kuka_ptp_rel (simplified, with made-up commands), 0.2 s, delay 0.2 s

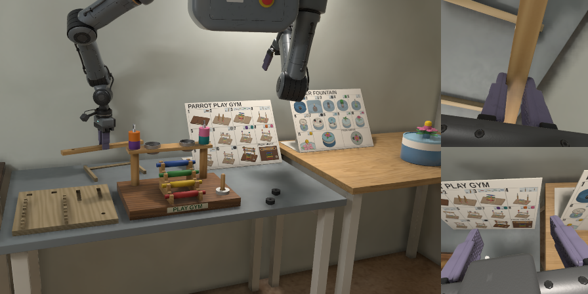R joints -6 -8 6 139 22 -107 -48, 408 -257 435, 47 17 -87, 34 -94 0, 94. L joints 43 54 -86 67 -46 -12 33, 407 462 101, 2 2 -100, 90 44 3, 23. Torso joints 739. Base. Camera -1409 331 615, 94 -19 -28, -19 -98 3

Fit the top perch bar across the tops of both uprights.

L: PTP_REL {A1 2.18, A2 5.19, A3 1.27, A4 9.63, A5 -4.41, A6 -1.75, A7 1.27}
L: GRIP(0.0)
